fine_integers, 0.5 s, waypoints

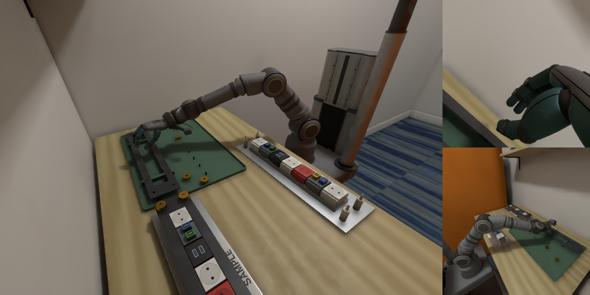R 697 -161 73, 62 1 -78, 78 1 62, 19, tips 13 23 104, 17 55 105, 3 55 105. Base. Camera 747 506 453, -40 -73 -55, -87 50 -3
69681,-16147,7347,18286,18427,6447,1904,1287,2348,10429,1735,5504,10489,339,5521,10477,0,0,0

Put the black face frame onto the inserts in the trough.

70916,-16419,2713,18145,18182,6549,1930,1303,2314,10450,1733,5426,10497,335,5551,10462,-3,-2,-1
